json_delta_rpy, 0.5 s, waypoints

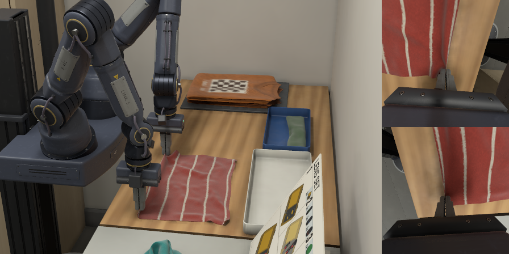R 303 -280 26, -2 0 -100, 100 1 -2, 2. L 302 52 26, -1 0 -100, -100 -1 1, 2. Base. Camera 703 -1640 893, -17 90 -41, 98 18 -1

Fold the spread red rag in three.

{"right": {"position": {"x": 76.5, "y": 5.5, "z": 31.4}, "rotation": {"roll": 0.3, "pitch": 9.5, "yaw": 2.2}, "grip": 0.00}, "left": {"position": {"x": 68.4, "y": 2.3, "z": 32.7}, "rotation": {"roll": 0.7, "pitch": 9.6, "yaw": 2.3}, "grip": 0.00}, "base": {"forward": -0.1, "left": 0.0, "turn_left": 0.0}}
